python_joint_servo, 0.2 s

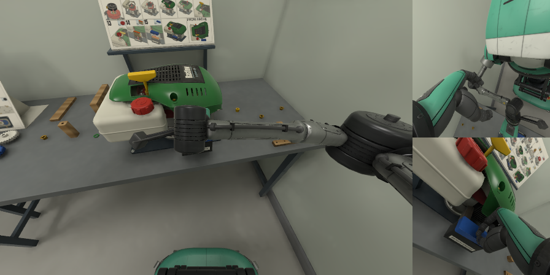R joints 88 21 -82 120 28 -101 75, 477 33 128, 24 -13 -96, 96 18 21, 0, tips 11 36 122, 19 45 122, 6 44 68, -10 41 61, -21 40 55. L joints 138 20 -69 72 147 -103 -42, 347 -6 508, 1 0 -100, 54 84 1, 66, tips 15 -6 125, 24 -87 126, 7 -87 126, -10 -41 66, -21 -39 60. Torso joints 168. Base. Head 0 35. Camera 178 -1 448, 67 0 -74, 0 -100 0
right.servo_j([1.537, 0.373, -1.433, 2.099, 0.496, -1.762, 1.301])
right.gripper.move(0.000)
right.move_thumb(0.011, 0.036, 0.122)
right.move_index(0.019, 0.045, 0.122)
right.move_middle(0.006, 0.044, 0.068)
right.move_ring(-0.010, 0.041, 0.061)
right.move_little(-0.021, 0.040, 0.055)
left.servo_j([2.401, 0.346, -1.207, 1.249, 2.573, -1.800, -0.728])
left.gripper.move(0.066)
left.move_thumb(0.015, -0.006, 0.125)
left.move_index(0.024, -0.087, 0.126)
left.move_middle(0.007, -0.087, 0.126)
left.move_ring(-0.010, -0.041, 0.066)
left.move_little(-0.021, -0.039, 0.060)
torso.move(0.168)
base.move(0.000, 0.000, 0.000)
head.move(0.001, 0.620)

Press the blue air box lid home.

right.servo_j([1.513, 0.383, -1.464, 2.075, 0.468, -1.719, 1.303])
right.move_thumb(0.017, 0.053, 0.117)
right.move_index(0.020, 0.034, 0.116)
right.move_middle(0.006, 0.044, 0.067)
right.move_ring(-0.010, 0.041, 0.060)
right.move_little(-0.021, 0.040, 0.054)
left.servo_j([2.400, 0.339, -1.209, 1.227, 2.570, -1.811, -0.739])
left.move_little(-0.021, -0.039, 0.059)
torso.move(0.167)
head.move(0.002, 0.619)
